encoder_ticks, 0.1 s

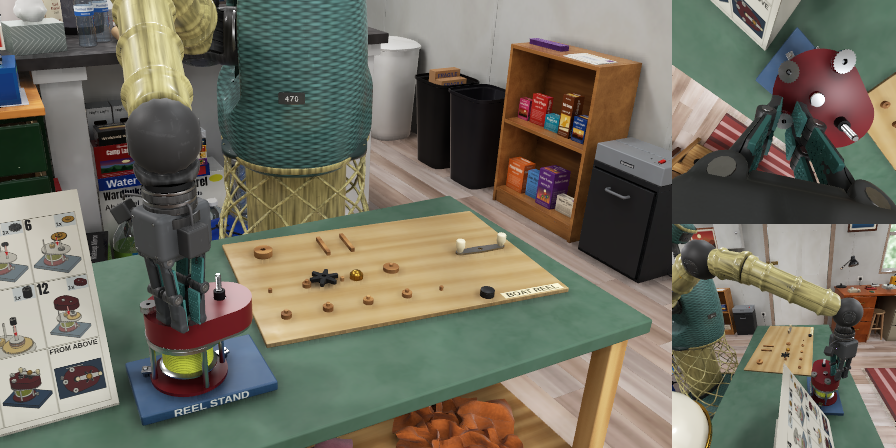R joints 117 2 19 53 -20 -66 146, 994 -120 155, 1 0 -100, -75 66 0, 16. Torso joints 551. Camera 1755 49 631, -91 3 -42, 3 100 2
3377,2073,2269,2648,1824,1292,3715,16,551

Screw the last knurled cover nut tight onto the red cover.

3377,2071,2266,2646,1825,1289,3721,8,551
